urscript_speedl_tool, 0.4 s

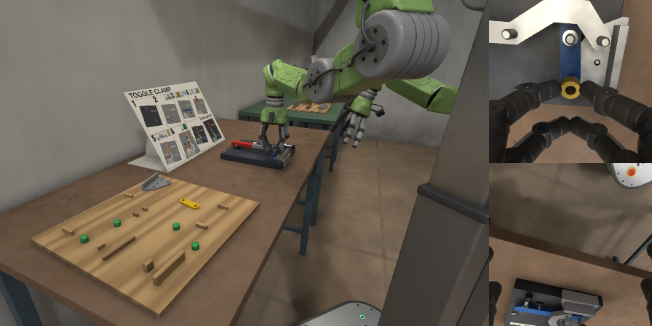R 370 280 930, -35 94 1, -2 0 -100, 126, tips 18 -74 147, 18 74 147, -18 74 147, -18 -74 147. L 106 315 901, 0 100 0, 93 0 -36, 14, tips 18 15 146, 18 -15 146, -18 -6 146, -18 6 146. Base. Camera 391, 0 39 92, 100 -1 0

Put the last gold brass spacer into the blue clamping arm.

speedl(in_tool([0.000, 0.000, 0.000, 0.00, 0.00, 0.00]), a=5) # right
rq_move(0) # right
set_thumb([0.000, 0.000, 0.000]) # right
set_index([0.000, 0.000, 0.000]) # right
set_middle([0.000, 0.000, 0.000]) # right
set_ring([0.000, 0.000, 0.000]) # right
speedl(in_tool([0.002, 0.002, 0.016, 0.00, 0.00, 0.00]), a=5) # left
rq_move(255) # left
set_thumb([0.000, 0.000, 0.000]) # left
set_index([0.000, 0.000, 0.000]) # left
set_middle([0.000, 0.000, 0.000]) # left
set_ring([0.000, 0.000, 0.000]) # left
set_base([0.000, 0.000, 0.000])
